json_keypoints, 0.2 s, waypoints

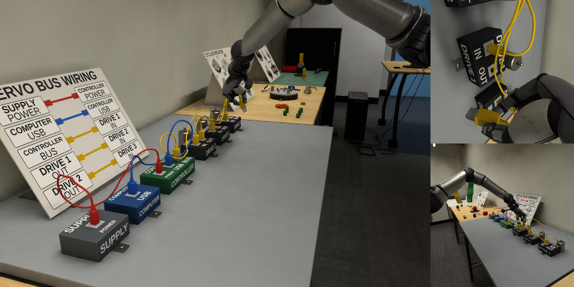R 427 -516 963, -59 -37 -72, 77 -54 -35, 4, tips 13 27 104, 14 50 105, 6 38 52, -8 36 46. Base. Camera 735 638 1209, -18 -93 -31, -98 19 0
{"arm": {"points": [497.3, -471.2, 1049.3, 417.9, -509.1, 966.8, 436.3, -521.9, 958.5], "thumb": [13.1, 27.2, 104.1], "index": [14.1, 49.7, 105.4], "middle": [5.8, 37.8, 52.4], "ring": [-8.2, 36.0, 46.5]}, "base": [0.0, 0.0, 0.000]}

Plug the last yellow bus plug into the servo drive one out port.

{"arm": {"points": [503.6, -476.4, 1033.8, 443.9, -534.6, 946.9, 460.8, -545.2, 944.7], "thumb": [16.3, 49.2, 95.1], "index": [17.2, 26.4, 94.2], "middle": [5.8, 37.8, 52.3], "ring": [-8.2, 35.1, 47.2]}, "base": [-0.3, -0.1, 0.000]}
